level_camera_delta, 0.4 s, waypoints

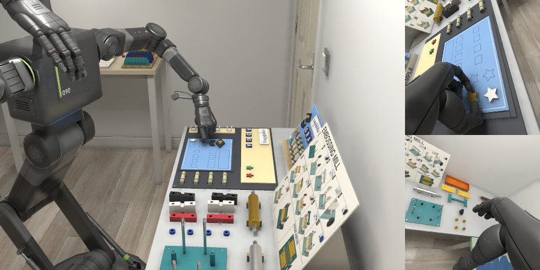R -294 269 868, 0 100 0, 89 1 -45, 96, tips 15 -12 123, 21 106 124, 4 106 125, -13 107 122, -28 104 102. L -20 817 1622, 0 100 0, -24 0 97, 10, tips 18 -30 106, 18 -66 108, 6 -45 63, -10 -43 56, -22 -42 51. Base. Camera 818, -1 44 90, 100 2 0

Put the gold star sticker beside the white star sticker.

R500500500 L500506500500500500490t501490495i501510495m500500500r500500500l500500500 B500500500
